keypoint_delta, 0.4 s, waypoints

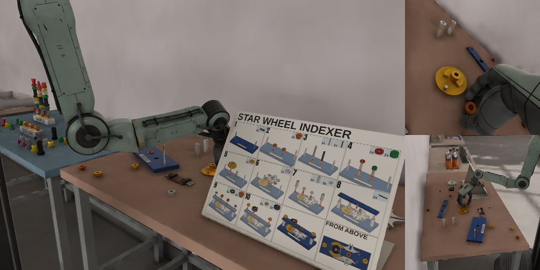R 74 422 1006, 0 100 0, 47 0 88, 32, tips 19 31 148, 31 81 150, 8 82 150, -13 48 80. Base. Camera 442, 0 27 96, 100 1 0

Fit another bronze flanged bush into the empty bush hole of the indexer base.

R500500500504499508497499492t500504500i500495500m500495500r500500500
